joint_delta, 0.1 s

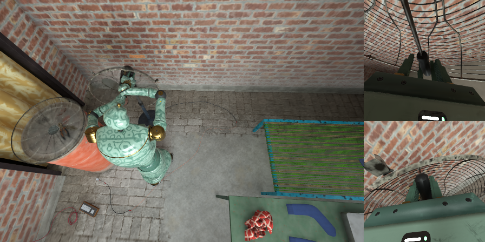R joints 98 7 -81 97 56 -122 -28, 597 10 1278, 97 -12 -19, -19 -87 -45, 26. L joints 59 32 -65 113 -27 -49 51, 578 41 1230, 84 -42 34, 4 67 74, 52. Torso joints 374. Base. Camera -341 -459 2359, 40 3 -91, -1 -100 -4

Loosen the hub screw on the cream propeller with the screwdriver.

R501502499503498507496490 L521491491479505503507499 B500500500
